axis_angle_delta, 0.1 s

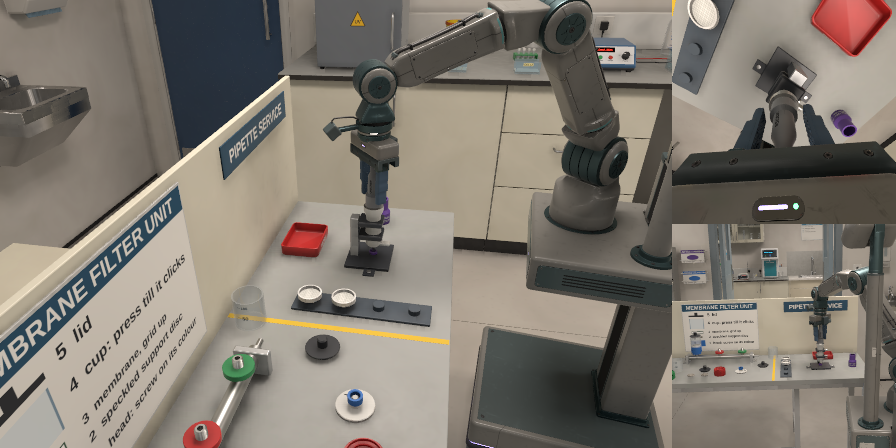R 497 332 157, 0 0 -100, 71 -70 0, 46. Camera 253 1236 612, 30 -82 -49, -95 -33 -3

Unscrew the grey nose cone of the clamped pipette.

position: 0.0 0.0 0.0; rotation: 0.00 0.01 -1.00 4.9
